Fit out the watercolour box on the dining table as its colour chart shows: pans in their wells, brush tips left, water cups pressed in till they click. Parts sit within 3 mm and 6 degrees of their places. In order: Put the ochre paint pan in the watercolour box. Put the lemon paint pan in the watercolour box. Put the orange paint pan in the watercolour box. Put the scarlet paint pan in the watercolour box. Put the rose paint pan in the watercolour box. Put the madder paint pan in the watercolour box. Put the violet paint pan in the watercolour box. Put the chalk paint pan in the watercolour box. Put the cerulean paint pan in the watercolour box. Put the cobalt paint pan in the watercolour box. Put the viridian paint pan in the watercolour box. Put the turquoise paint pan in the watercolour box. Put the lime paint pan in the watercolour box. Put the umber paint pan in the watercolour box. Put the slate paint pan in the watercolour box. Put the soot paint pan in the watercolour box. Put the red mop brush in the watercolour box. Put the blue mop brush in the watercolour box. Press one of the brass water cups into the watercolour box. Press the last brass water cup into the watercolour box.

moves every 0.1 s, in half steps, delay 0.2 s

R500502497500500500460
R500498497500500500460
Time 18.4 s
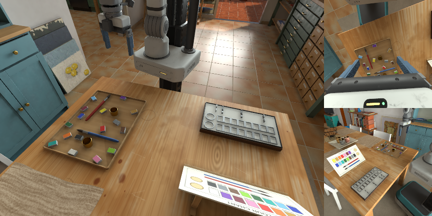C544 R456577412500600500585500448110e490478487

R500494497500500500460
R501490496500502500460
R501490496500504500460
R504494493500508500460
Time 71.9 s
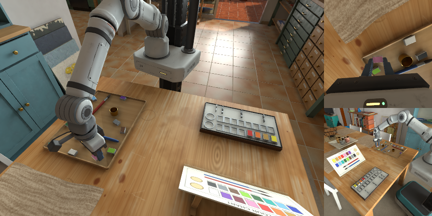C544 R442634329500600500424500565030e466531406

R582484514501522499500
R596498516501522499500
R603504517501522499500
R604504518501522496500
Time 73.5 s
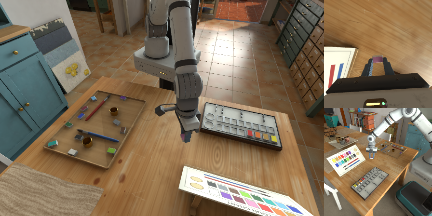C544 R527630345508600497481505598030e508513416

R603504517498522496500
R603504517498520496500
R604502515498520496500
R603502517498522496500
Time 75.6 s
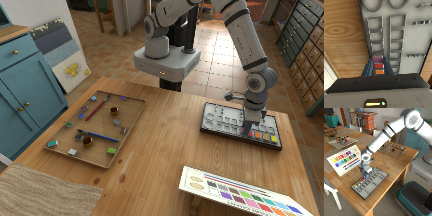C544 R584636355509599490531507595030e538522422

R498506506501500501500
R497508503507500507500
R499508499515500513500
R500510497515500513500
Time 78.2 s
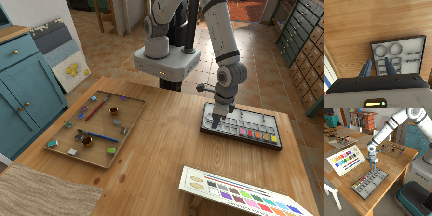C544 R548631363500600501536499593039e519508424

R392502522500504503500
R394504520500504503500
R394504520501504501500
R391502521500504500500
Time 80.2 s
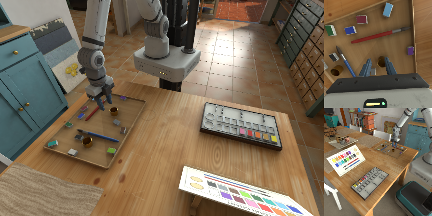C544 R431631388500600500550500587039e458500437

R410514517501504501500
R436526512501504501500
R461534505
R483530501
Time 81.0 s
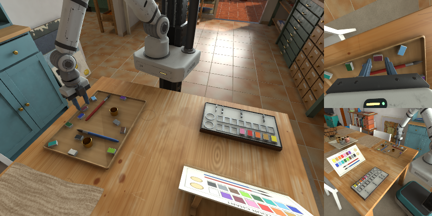C544 R407638393500600500554500584039e445508437

R501512496
R503520497
R501522499501498501500
R501518499
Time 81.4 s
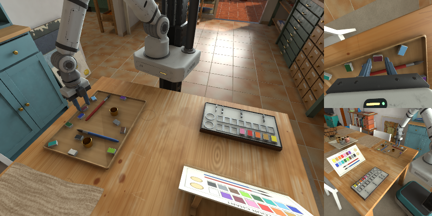C544 R407640393500600500554500584039e445509436

R500512497500500500500
R500508497
hold
hold
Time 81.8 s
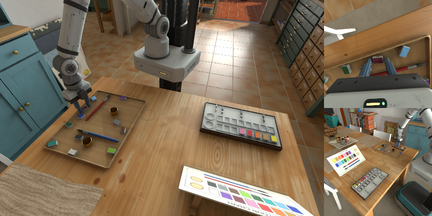C544 R407642393500600500553500585039e444510435

hold
R499504499500500500489
hold
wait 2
R501498499
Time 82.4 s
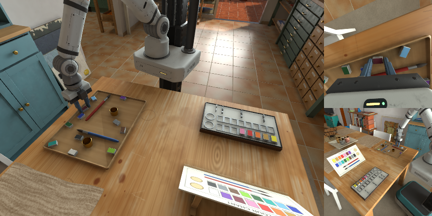C544 R407642393500600500553500585030e444510435

R501488499
R505472497
R515456495500498500500
R538454491
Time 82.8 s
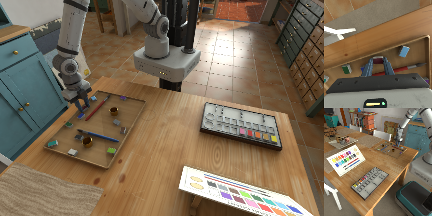C544 R407640393500600500553500585030e445508436

R564462485500496500500
R587478481
R602492476499496499500
R609502474499494499500
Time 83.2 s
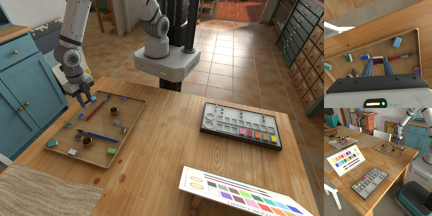C544 R417630391500600500551501586030e455501439

R609504474
R609502474499496499500
R610502475497496497500
R610504475498496496500
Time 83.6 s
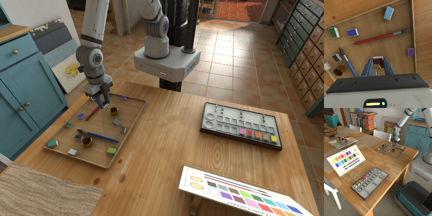C544 R441630386500600499549501587030e467497436

R609504474497494497500
R610504475497494497500
R612502474497496497500
R612504474497496497500
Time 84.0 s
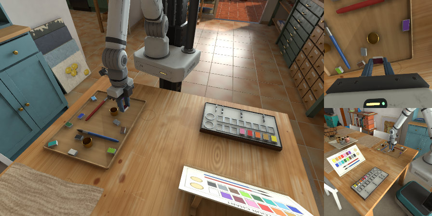C544 R465630381501600497545502589030e479496434

R609504474496496496500
R610504475497496495500
R610502475498496496500
R610504472497494497500
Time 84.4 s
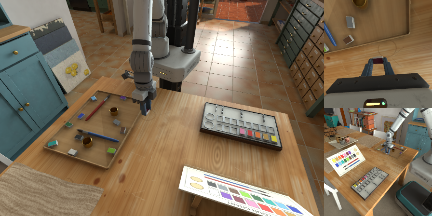C544 R489630376503600494543504590030e491496433

R610504472497494497500
R610502475497496497500
R610502475497496497500
R610504475498496496500
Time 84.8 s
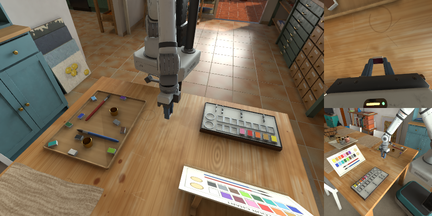C544 R513630371504600492540505592030e503499431

R610504472498496496500
R610504472497496497500
R610502475497494497500
R609502477
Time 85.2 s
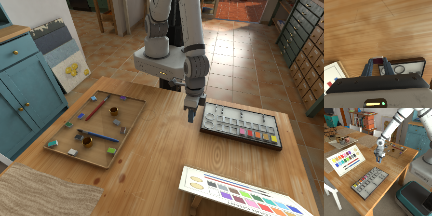C544 R537630366506599491537506593030e515503428

R608504475499496499500
R606504474497494497500
R601504477
R580510483500496497500
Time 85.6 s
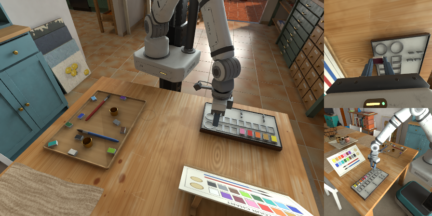C544 R560630361507599490534507594030e526509426

R552520487
R526522491500498500500
R510516495500498500500
R501510499
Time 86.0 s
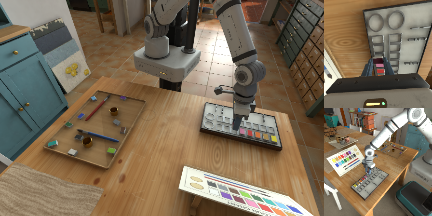C544 R575632358508599489532507595030e533515424

hold
hold
hold
R499514499499500499500
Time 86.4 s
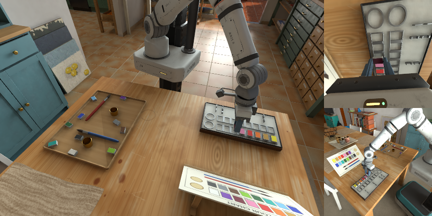C544 R576633358508599489531507595030e534516424

R499522499498500496500
R499522499
R499514499
R499508501
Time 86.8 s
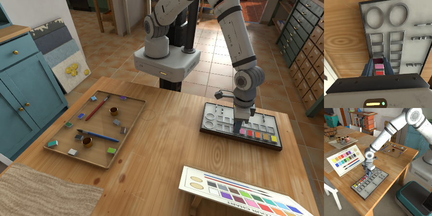C544 R576636358510599489531508595030e534517423

R499506504503500503500
R499506501509500508500
R499508499515500513500
R499510499516500512500
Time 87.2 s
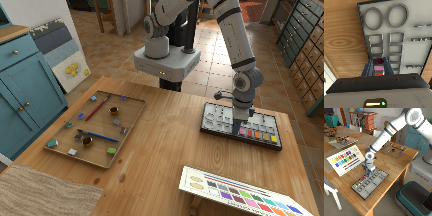C544 R575637359508599491531506595030e534518423

R500508497512500508500
R500506497506500505500
hold
hold
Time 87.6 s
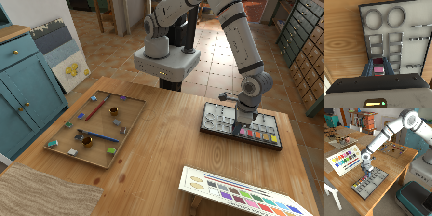C544 R575638358500600500530500595030e536523420

R501504499500500500509
hold
hold
R499504499
R499502499
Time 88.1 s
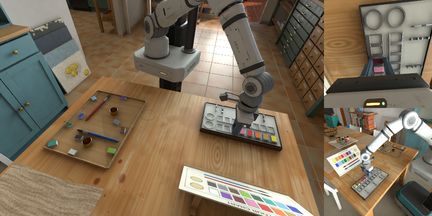C544 R576638358500600500530500595039e537523420

R500494497
R499484499
R490474502501506499500
R478470507501516499500
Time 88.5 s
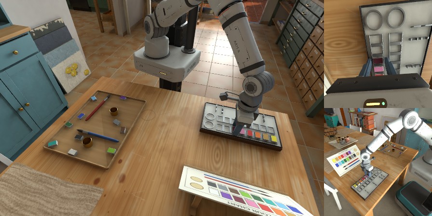C544 R575636358500600500530500595039e536522421

R453480517500526500500
R428494530500532500500
R409502539500534500500
R399502541500536500500
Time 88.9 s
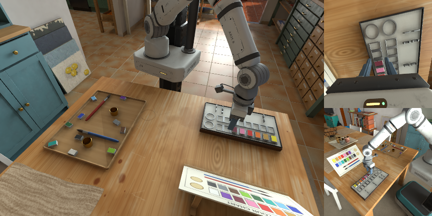C544 R566631363501600500547500589039e530514424

R396502542500536500500
R395504543501536501500
R396504544501534501500
R396504544501534501500
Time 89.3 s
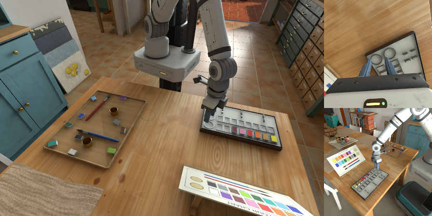C544 R543631372501600499569500573039e519504429

R395502543501536501500
R395502543501536501500
R395504543501536501500
R395504543501534501500
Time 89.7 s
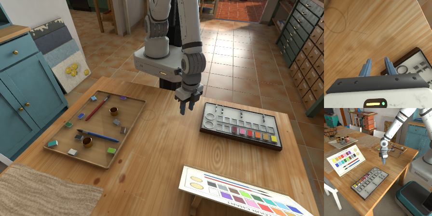C544 R521631382501600500585499552039e507497433

R395504543501534501500
R396504544501536501500
R395504543501536501500
R395502543499534501500
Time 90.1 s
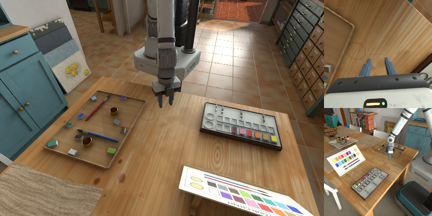C544 R498631392501600500596499528039e495493438

R395502543499536501500
R395502543501536501500
R395504543501536501500
R396504542501534501500
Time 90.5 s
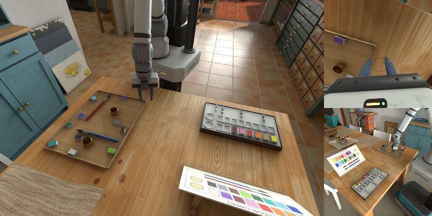C544 R475631402501600499600499501039e483490443

R402508538501534501500
R411514534501536501500
R436526524501534501500
R461534514501528501500
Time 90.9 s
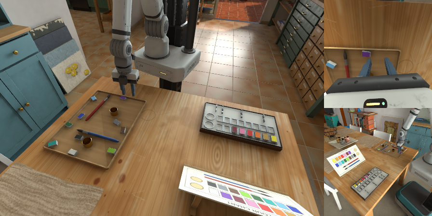C544 R455632411501600500597499475039e471490447

R482530502501516501500
R494520498
hold
hold
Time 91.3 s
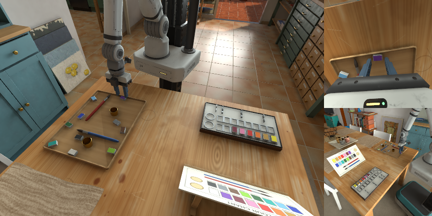C544 R449638413501600500592500462039e466494443

hold
R499512499
R499520499
R499522499500502500500
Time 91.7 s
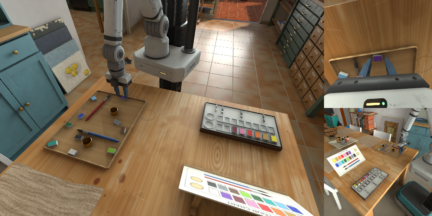C544 R449638413500600500593500462039e466494442

R500518497
R501512499
R501508499
R500506497
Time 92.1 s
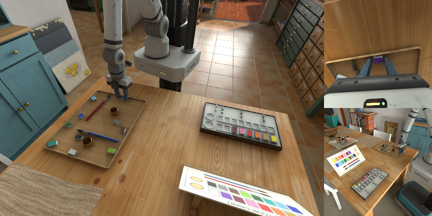C544 R449642413500600500592500461039e464496440

hold
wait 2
R500502500500500500489
hold
hold
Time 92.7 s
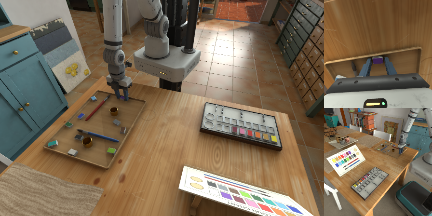C544 R449642413500600500592500461039e464496440

R500504497
R500498497
R500488497
R505474497500496500500
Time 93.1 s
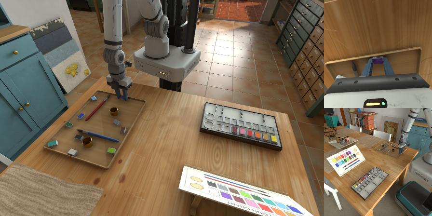C544 R449642413500600500592500461030e464496440

R514458494500488500500
R533454484500478500500
R556462473500470500500
R579478463499466501500
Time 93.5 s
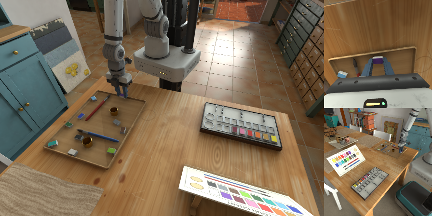C544 R451634412500600500594500467030e470491446

R592492456499466501500
R598502453499466501500
R598504453499464501500
R599504454497464500500
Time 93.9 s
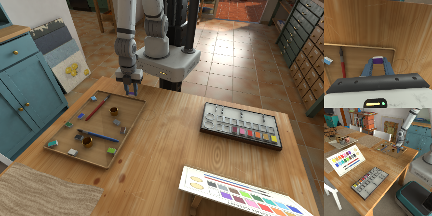C544 R469630404499600499600501491030e481489445

R599504454497464500500
R601504453496464502500
R599504452494464500500
R601504453496464499500
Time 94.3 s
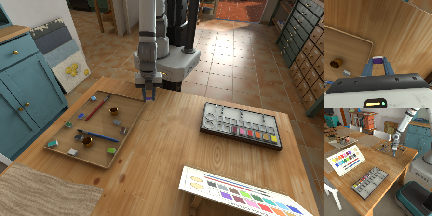C544 R490630395498600497598503518030e493491441

R601504453496464499500
R601504453496466499500
R599504452496466499500
R599504452496464499500
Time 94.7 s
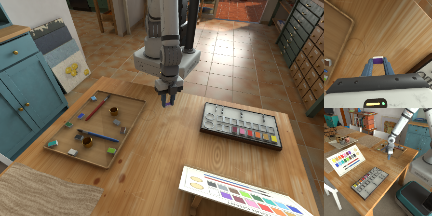C544 R511630385499600493590504544030e504494437

R599504454496464499500
R599504454496464499500
R599502454496464499500
R601504453496464499500
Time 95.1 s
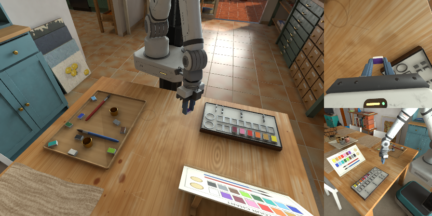C544 R533630376501599490575506566030e514499433

R599504454497464497500
R595504456497466497500
R590504459497466497500
R572510467499466499500
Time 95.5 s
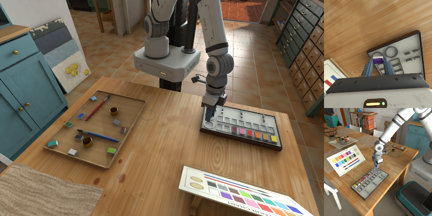C544 R555630366505599488555507583030e524506429

R547518477499470499500
R525520487499478499500
R510516495499488499500
R503512497
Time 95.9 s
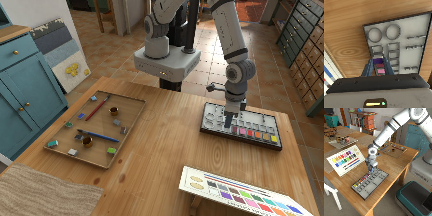C544 R568632360508599489534508594030e530512426

R499508499501500499500
hold
hold
hold
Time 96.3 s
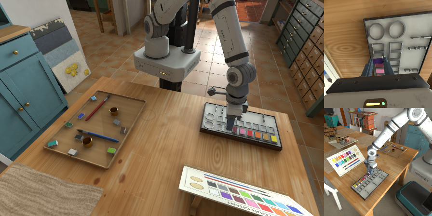C544 R569634360509599489531508595030e530512425

R500512497
R500520497
R500520497
R499514499
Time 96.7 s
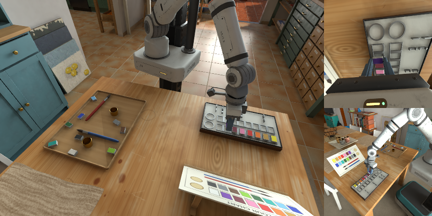C544 R569635360509599489531508595030e530513424

R497508503501500501500
R498506506503500503500
R499506501509500508500
R499508499516500512500
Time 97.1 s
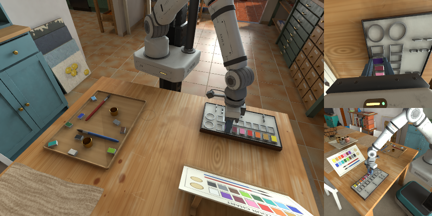C544 R568637361508599490531507595030e530514424

R500510497516500512500
R500508497512500508500
hold
R500504497501500501500
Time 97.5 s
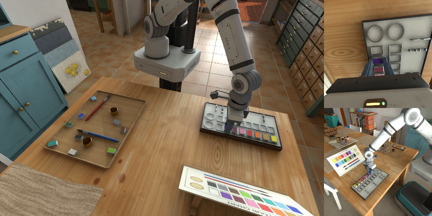C544 R568638361501600500530500595030e533519421

hold
hold
R501504499500500500509
hold
hold
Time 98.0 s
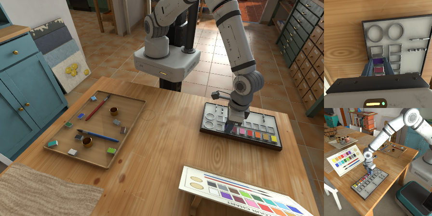C544 R568638361500600501530499595030e533519421

hold
R500502497
R500494497
R499484499
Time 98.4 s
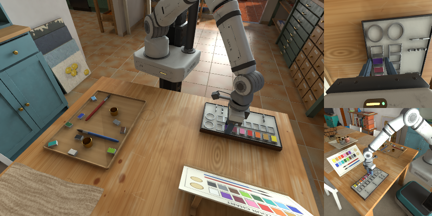C544 R568638361500600501530499595039e533519421

R491474498500506500500
R480470496500514500500
R457480491500522500500
R434494487500526500500
